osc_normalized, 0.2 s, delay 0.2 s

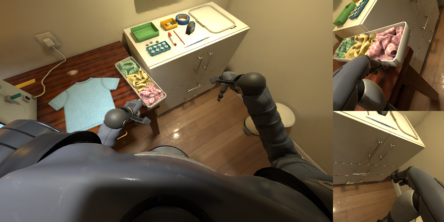R 494 -186 331, 7 0 -100, 100 0 7, 96, tips 15 -12 123, 21 106 124, 4 106 125, -13 107 122, -28 104 102. L 324 196 234, 1 0 -100, -100 0 -1, 96, tips 15 12 123, 21 -106 124, 4 -106 125, -13 -107 122, -28 -104 102. Base. Camera 109 11 802, 41 8 -91, 19 -98 0

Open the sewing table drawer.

[0.000, 0.000, 0.000, 0.000, 0.000, 0.000, -1.00, 0.000, 0.000, 0.000, 0.000, 0.000, 0.000, 0.000, 0.000, 0.000, 0.000, 0.000, 0.000, 0.000, 0.000, 0.000, 0.000, 0.000, 0.000, 0.000, 0.000, 0.000, -1.00, 0.000, 0.000, 0.000, 0.000, 0.000, 0.000, 0.000, 0.000, 0.000, 0.000, 0.000, 0.000, 0.000, 0.000, 0.000, -0.006, 0.000, -0.025]
